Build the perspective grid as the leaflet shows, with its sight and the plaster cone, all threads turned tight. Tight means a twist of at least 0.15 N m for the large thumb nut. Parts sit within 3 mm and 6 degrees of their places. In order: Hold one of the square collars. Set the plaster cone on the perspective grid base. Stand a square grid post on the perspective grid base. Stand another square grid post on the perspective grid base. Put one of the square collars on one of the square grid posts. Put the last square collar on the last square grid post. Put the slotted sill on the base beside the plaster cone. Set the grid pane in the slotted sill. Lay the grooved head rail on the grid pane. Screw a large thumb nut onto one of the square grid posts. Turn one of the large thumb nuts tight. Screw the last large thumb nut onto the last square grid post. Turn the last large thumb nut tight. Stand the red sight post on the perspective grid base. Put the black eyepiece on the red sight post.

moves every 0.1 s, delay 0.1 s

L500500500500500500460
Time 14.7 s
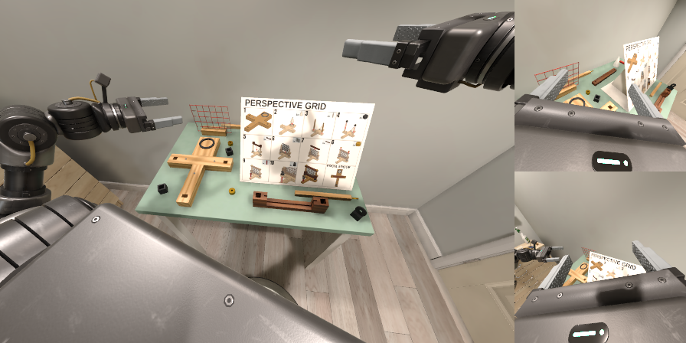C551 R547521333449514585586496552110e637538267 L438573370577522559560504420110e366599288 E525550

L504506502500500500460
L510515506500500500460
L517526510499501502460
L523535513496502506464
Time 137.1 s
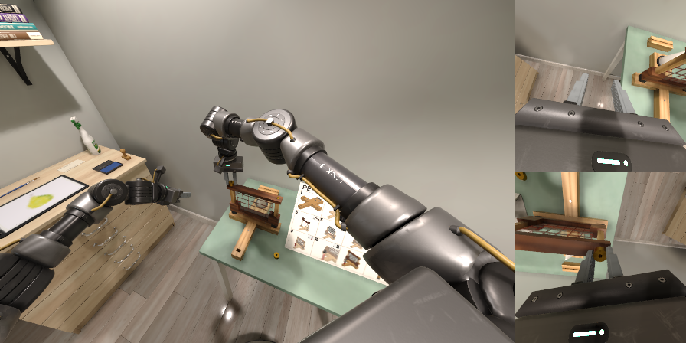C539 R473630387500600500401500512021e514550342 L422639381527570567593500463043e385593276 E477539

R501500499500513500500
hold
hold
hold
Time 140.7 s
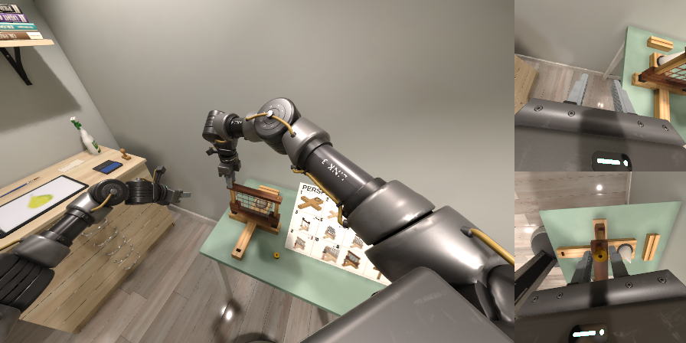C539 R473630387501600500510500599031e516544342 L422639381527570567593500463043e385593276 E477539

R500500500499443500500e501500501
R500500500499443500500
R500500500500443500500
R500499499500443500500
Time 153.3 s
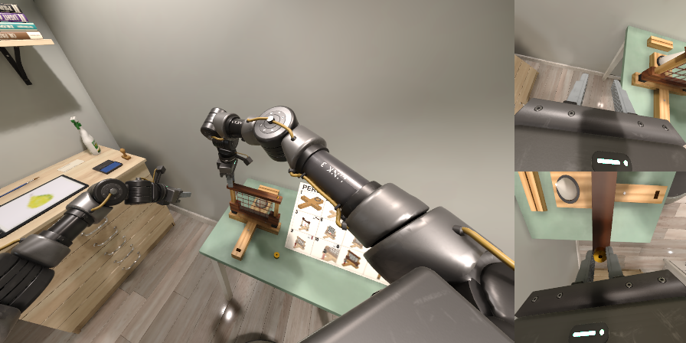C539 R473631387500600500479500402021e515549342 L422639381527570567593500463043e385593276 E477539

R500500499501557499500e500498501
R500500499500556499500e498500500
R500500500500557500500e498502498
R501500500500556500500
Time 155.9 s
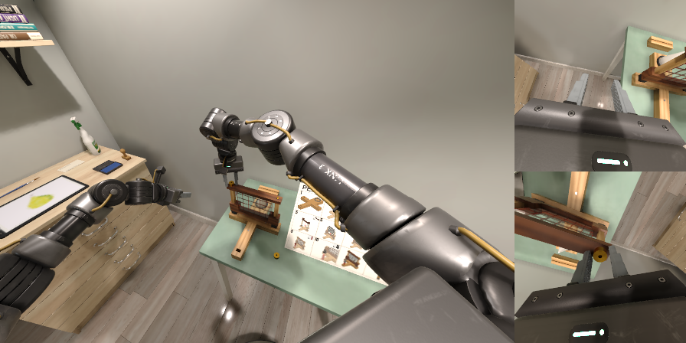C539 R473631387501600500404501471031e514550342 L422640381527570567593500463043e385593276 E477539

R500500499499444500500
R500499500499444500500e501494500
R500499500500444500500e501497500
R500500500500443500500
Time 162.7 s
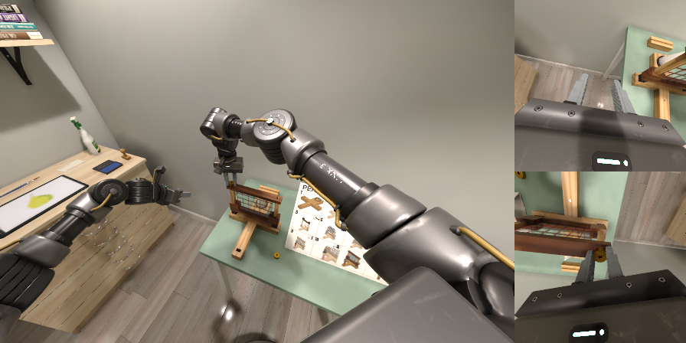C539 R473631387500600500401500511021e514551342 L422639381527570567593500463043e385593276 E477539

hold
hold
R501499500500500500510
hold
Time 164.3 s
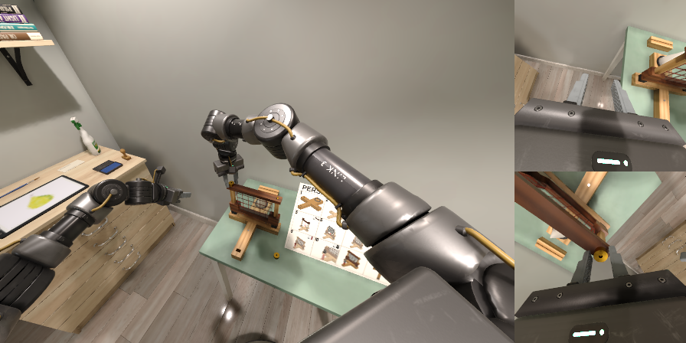C539 R473631387501600500421501439031e515547342 L422640381527570567593500463043e385593276 E477539

R500500500500443500500e501499500
R500500500500443500500
R500500500500443500500e500500500
R500499500500442500500e500501500
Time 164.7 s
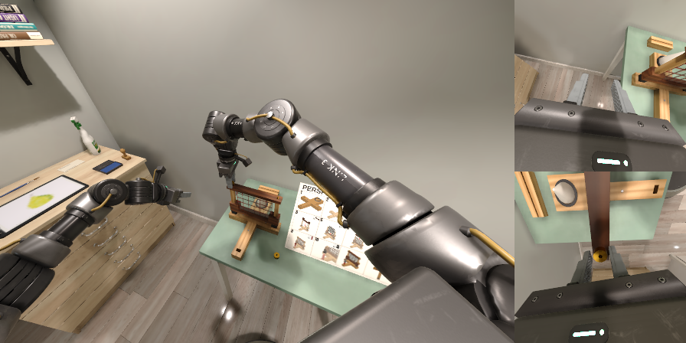C539 R473631387501600500491500400031e516545342 L422639381527570567593500463043e385593276 E477539

R500500499499442500500e500500500
R500500500500442500500e500501500
R500500500500454500500
R501500500500477500500
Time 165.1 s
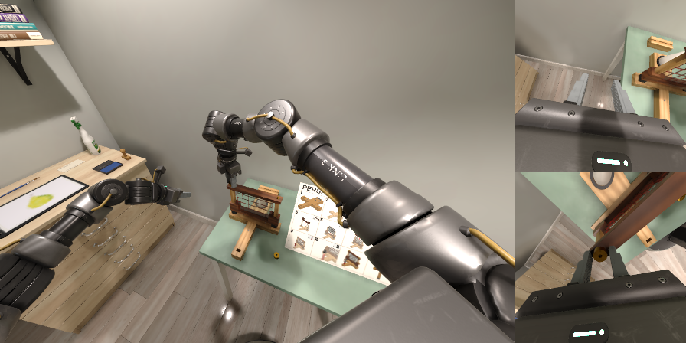C539 R473631387500600500567500426031e516545342 L422639381527570567593500463043e385593276 E477539

hold
hold
hold
R500500500500500500469
hold
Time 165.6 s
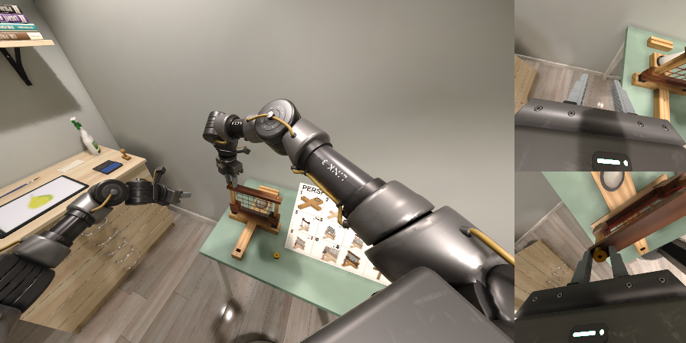C539 R473631387500600500575500434031e516545342 L422640381527570567593500463043e385593276 E477539

hold
hold
hold
hold
R500499500500505500500
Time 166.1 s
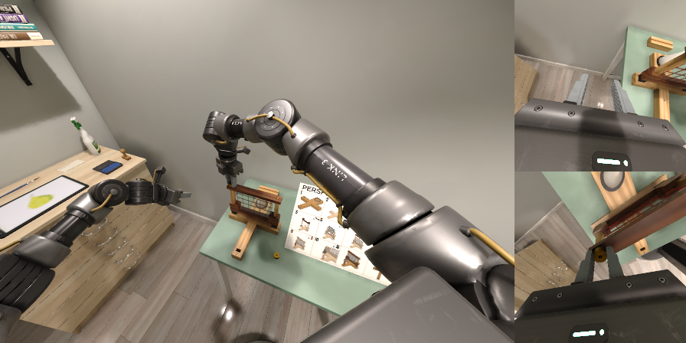C539 R473631387500600500575500434023e516545342 L422640381527570567593500463043e385593276 E477539

R500499500500513500500
R500500500500525500500
R500499499500539500500
R500499499500548500500
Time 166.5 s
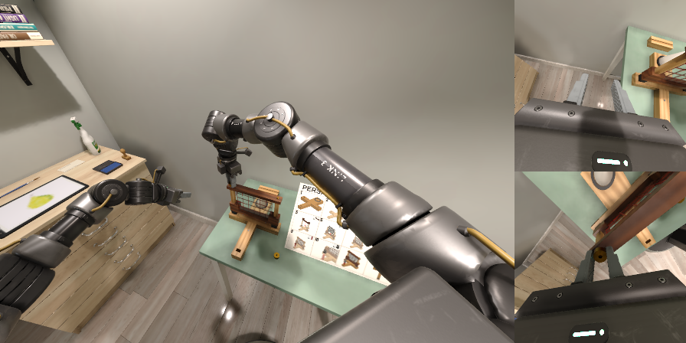C539 R473631387500600500556500417023e515546342 L422640381527570567593500463043e385593276 E477539

R500500500501551500500e498507499
R500500500501552500500e500502500
R500500500501552500500e501500501
R500499500500552500500e499500500
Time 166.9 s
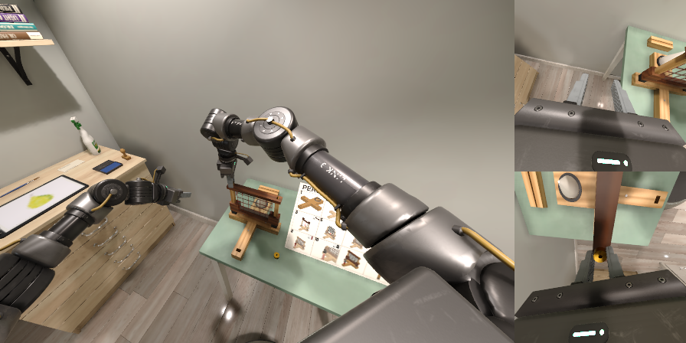C539 R473631386501600500485500401023e514549342 L422639381527570567593500463043e385593276 E477539

R500499500500551500500e500499501
R500499500501553500500e501499500
R500499500501553500500e501499500
R500500500500541500500
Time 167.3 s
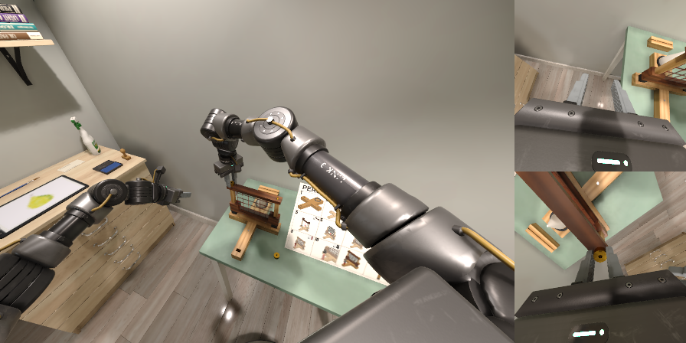C539 R473631386501600500422501437022e514549342 L422639381527570567593500463043e385593276 E477539

R500500500500522500500e500498500
R500500500500508500500
hold
hold
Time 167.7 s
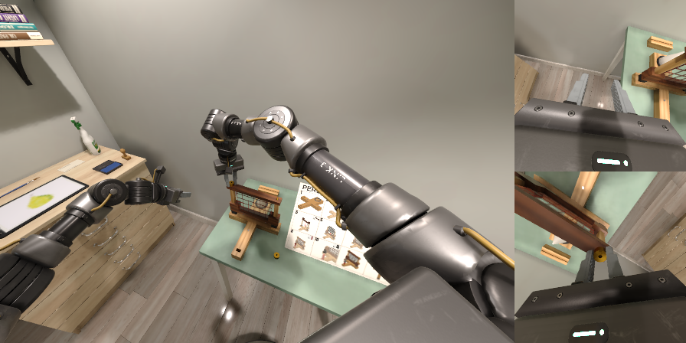C539 R473631387500600500408500460022e515548342 L422639381527570567593500463043e385593276 E477539

R501500500500502500517
hold
hold
hold
hold
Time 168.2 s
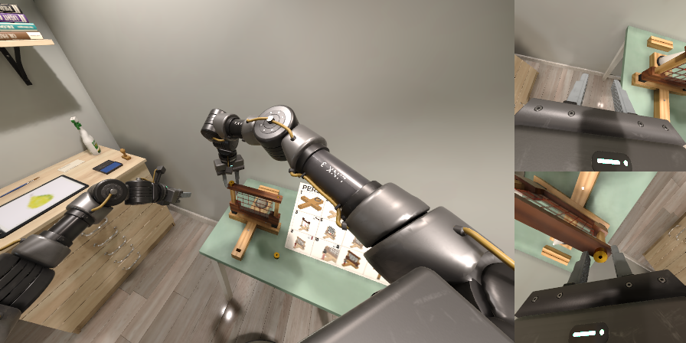C539 R474631387500600500408500461039e515548342 L422639381527570567593500463043e385593276 E477539

hold
hold
R499486500
R501472498
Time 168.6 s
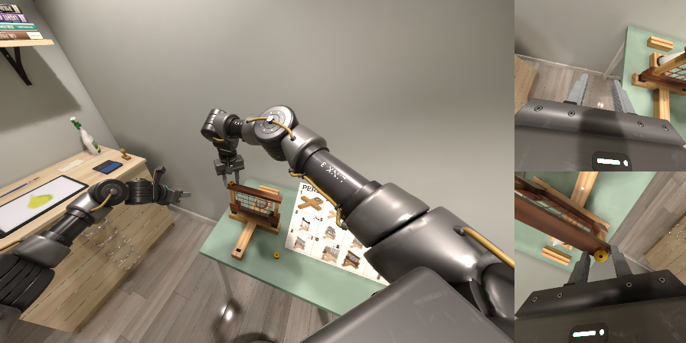C539 R474631387500600500408500462039e515548342 L422639381527570567593500463043e385593276 E477539

R508463490e524465506
R518464480500499500509e541459511
R530471470500494500500e556461513
R537482463500488500500e561466510
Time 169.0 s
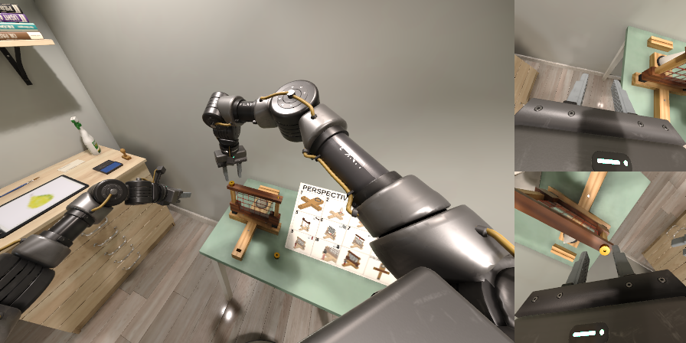C539 R478617382501600501408501460048e524536344 L422639381527570567593500463043e386593276 E477539

R540494458500485500500e560476508
R540504456499485500500e554487506
R538513457499485500500e548499506
R538521459499485500500e541506505
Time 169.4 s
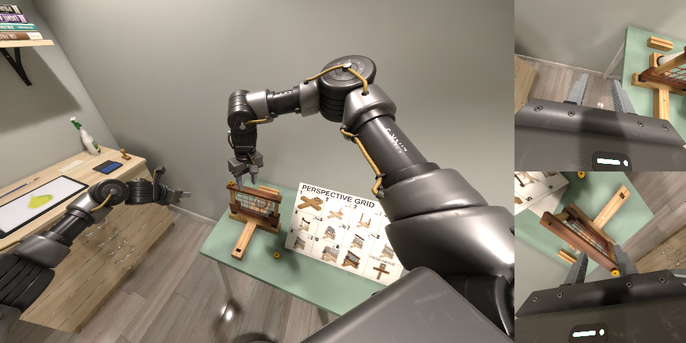C539 R494615365500600501418501443048e547526348 L422639381527570567593500463043e385593276 E477539

R535528462499486500500e533512505
R534534464498487499500e528520506
R529539468499488500500e522528507
R527543471499488500500
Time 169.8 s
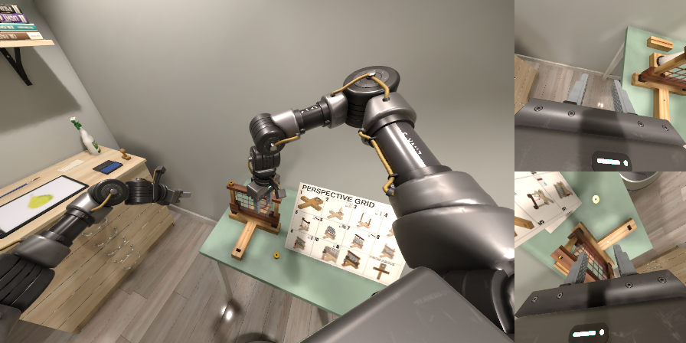C539 R508627349500600501431501428048e562530350 L422639381527570567593500463043e385593276 E477539

R523546475499488500500
R520549478499489500500
R517553481500489500500
R514553485500488500500
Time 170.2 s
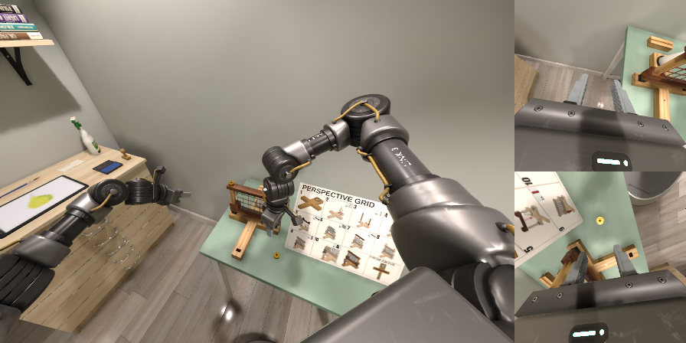C539 R518647339500600500444500417048e568545353 L422639381527570567593500463043e385593276 E477539

R511552489500488500500e498538501 Le500500500
R507546493500489500500
R504537495500491500500
R502526497500493500500
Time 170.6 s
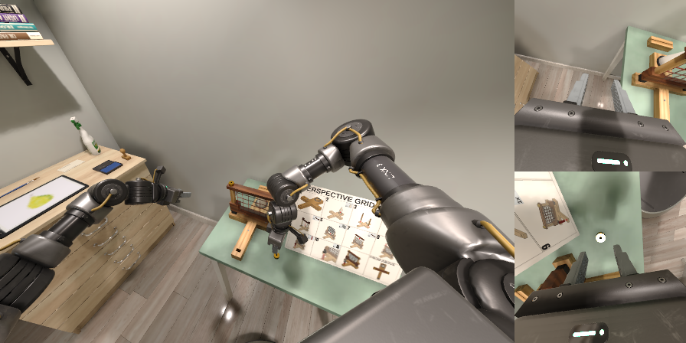C539 R522668335500600500458500409048e568561354 L422639381527570567593500463043e385593276 E477539

R500513500501496500500
hold
hold
R500499499
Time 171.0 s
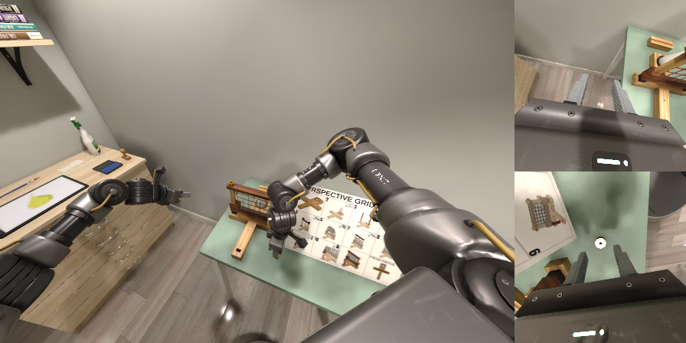C539 R522673335501600500463501407048e567566353 L422639381527570567593500463043e385593276 E477539

hold
hold
hold
R500511500
R500523500
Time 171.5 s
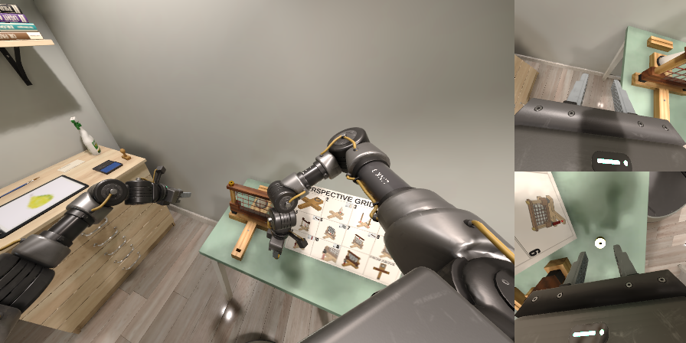C539 R522672335500600500463501407048e567566353 L422639381527570567593500463043e385593276 E477539

R500529500
R499526501e505525496
R500520500500500501500e506522495
R501514499e503515496
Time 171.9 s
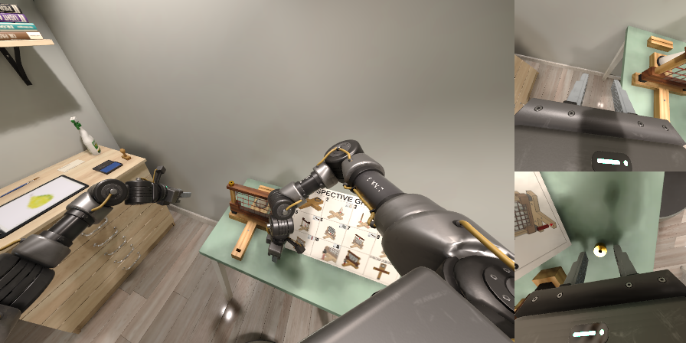C539 R522684335500600500463500407048e567575352 L422639381527570567593500463043e385593276 E477539

R500506500
R500502500500500500500
hold
R500500500500500500460
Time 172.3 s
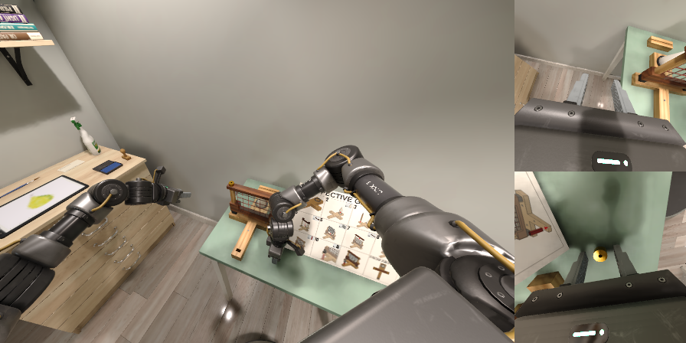C539 R522687335500600500463500407048e568579351 L422639381527570567593500463043e385593276 E477539

R500500500500500500460
R500500500500500500460
R500500500500500500460
hold
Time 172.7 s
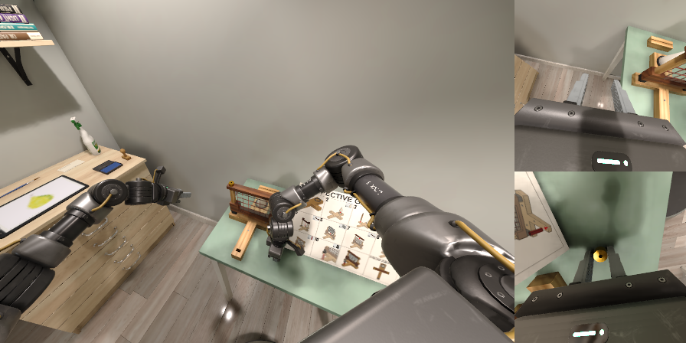C539 R522687335500600500463500407023e568579351 L422639381527570567593500463043e385593276 E477539

hold
R500498499
R500493499
R500486500
R500480500
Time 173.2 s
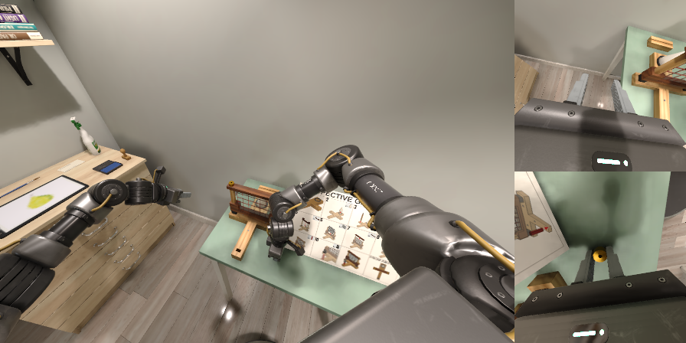C539 R522686335500600500463500407023e568578351 L422639381527570567593500463043e385593276 E477539

R500477500
R500480500
R500485500
R500492500
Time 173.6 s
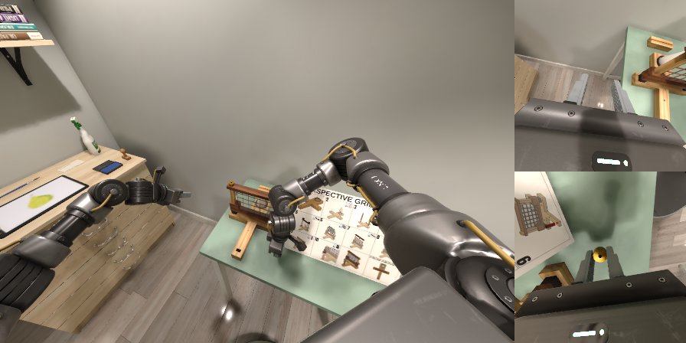C539 R522677335500600500463500407023e569573352 L422639381527570567593500463043e385593276 E477539

hold
hold
hold
R499488496500496500500
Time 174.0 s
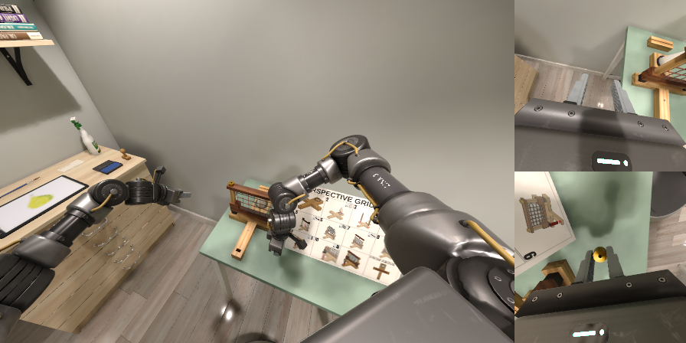C539 R522675335500600500463500407023e569571353 L422639381527570567593500463043e385593276 E477539

R498473492500492500500
R496459489500489500500e495467504
R496452489500487500500
R496448497500487499500
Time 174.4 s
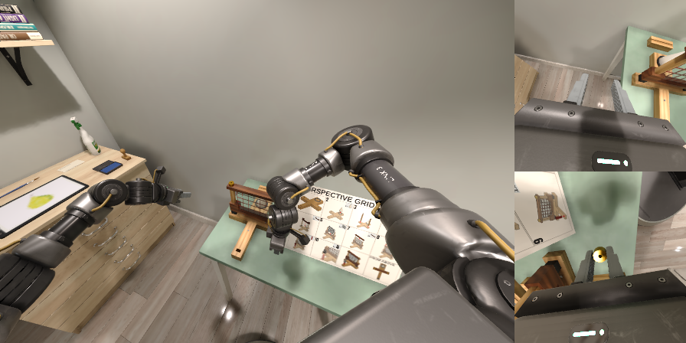C539 R521663332499600500474500403023e569564353 L422640381527570567593500463043e385593276 E477539

R498448508499488499500
R499450520499490500500
R501453528500491500500
R502457534500492500500e515464492
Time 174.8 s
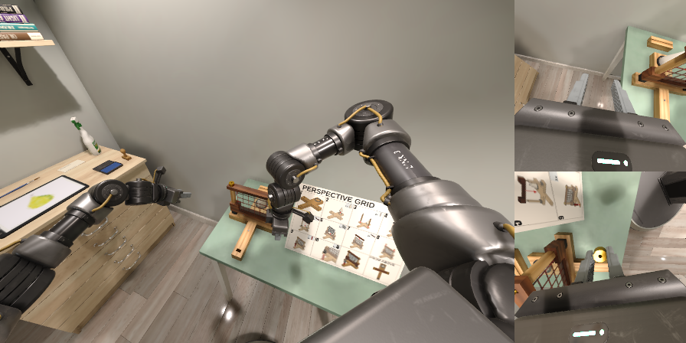C539 R520642336500600500490500400023e571548353 L422640381527570567593500463043e385593276 E477539

R502460538500493500500e515470492
R502463540500493500500e510475492
R503466543500493500500
R504473542500492500500
